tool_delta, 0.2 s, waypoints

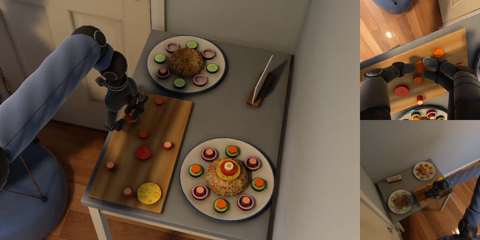R -143 1133 845, 7 99 8, 61 -11 78, 16, tips 0 -21 158, 15 17 160, -15 18 160. Base. Camera 1181, 1 80 60, 100 -2 0

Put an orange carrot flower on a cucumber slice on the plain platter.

R515538495500500501498t500501500i500499500m500498499 B500500500
